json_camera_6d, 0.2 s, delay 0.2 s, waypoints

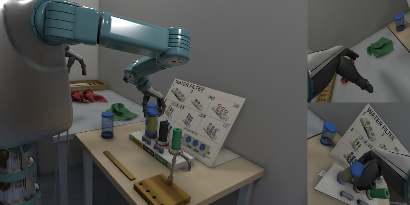R -6 49 1063, -8 96 28, 86 -8 50, 46, tips 14 15 124, 22 76 125, 4 76 126. L -411 -149 1251, -7 96 28, -55 19 -81, 96, tips 15 12 123, 21 -106 124, 4 -106 125. Base. Camera 480, 7 -96 -28
{"right": {"position": [-0.006, 0.049, 1.063], "rotation": [-0.502, -0.279, 0.819, 0.862, -0.078, 0.502], "gripper": 0.046, "thumb": [0.014, 0.015, 0.124], "index": [0.022, 0.076, 0.125], "middle": [0.004, 0.076, 0.126]}, "left": {"position": [-0.411, -0.149, 1.251], "rotation": [0.834, 0.210, -0.510, -0.547, 0.194, -0.814], "gripper": 0.096, "thumb": [0.015, 0.012, 0.123], "index": [0.021, -0.106, 0.124], "middle": [0.004, -0.106, 0.125]}, "base": [0.000, 0.000, 0.000]}

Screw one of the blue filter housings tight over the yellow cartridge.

{"right": {"position": [-0.004, 0.051, 1.062], "rotation": [0.333, -0.242, 0.911, 0.940, 0.158, -0.301], "gripper": 0.031, "thumb": [0.018, 0.056, 0.111], "index": [0.020, 0.050, 0.117], "middle": [0.004, 0.061, 0.120]}, "left": {"position": [-0.411, -0.149, 1.251], "rotation": [0.834, 0.209, -0.510, -0.547, 0.194, -0.814], "gripper": 0.096, "thumb": [0.015, 0.012, 0.123], "index": [0.021, -0.106, 0.124], "middle": [0.004, -0.106, 0.125]}, "base": [0.000, -0.001, 0.000]}
